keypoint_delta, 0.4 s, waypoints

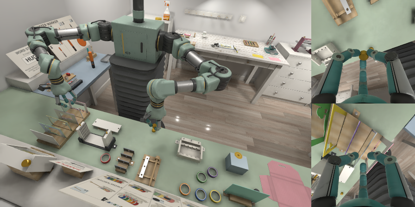R -469 609 620, 0 100 1, 29 -1 96, 26, tips 0 -21 147, 18 10 146, -18 10 146. L 35 598 472, 0 100 0, -98 0 18, 20, tips 0 19 146, 14 -9 146, -15 -9 145. Base. Camera 742, 4 68 73, 100 -6 0

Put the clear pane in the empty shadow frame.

R500505501500500499500501499t500500499i500500500m500500500 L500500500515500497486500503t500491496i492506496m510508494 B500500500
